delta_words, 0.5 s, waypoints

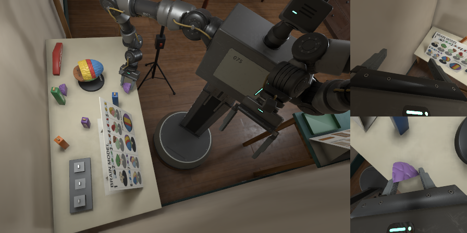R -60 1120 661, -14 91 -39, -94 0 35, 53. L 302 524 168, -37 71 -61, -60 32 73, 110. Base. Camera 1955, 19 90 39, 98 -21 0

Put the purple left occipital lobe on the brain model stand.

R right 1 down 10 away 3 tipaway 0 close 5 L right 0 B500500500
